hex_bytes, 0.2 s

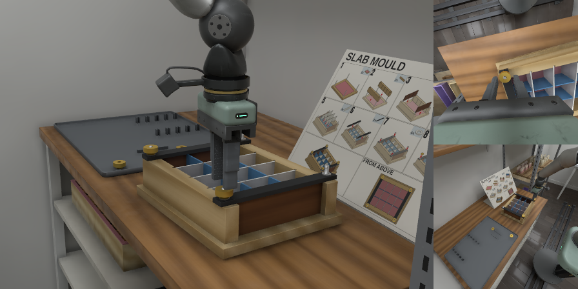R 15 277 762, 1 100 0, -38 0 92, 34. Base. Camera 400, 0 29 96, 100 -2 0

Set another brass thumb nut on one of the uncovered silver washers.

83897E7297FB7FC4AAAA8800800800
